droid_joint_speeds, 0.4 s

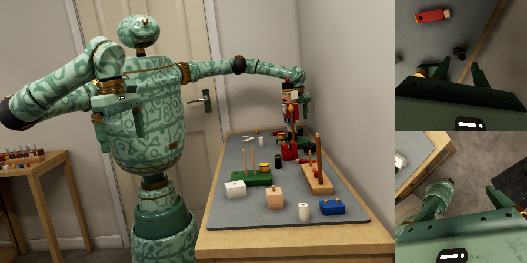R joints 60 84 -32 116 152 -143 87, 366 -435 1091, 0 0 -100, 0 -100 0, 110. L joints 100 56 -120 51 134 -84 138, 524 558 903, -1 0 -100, 84 54 -1, 51. Torso joints 328. Base. Camera 945 -927 1255, -56 79 -23, 83 54 -15

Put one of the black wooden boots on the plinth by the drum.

[0.00, 0.00, 0.00, 0.00, 0.00, -0.01, 0.01, 0.00, -0.12, -0.04, 0.03, -0.11, 0.01, 0.08, -0.07, 0.54, 0.000, 0.000, 0.000, 0.000]
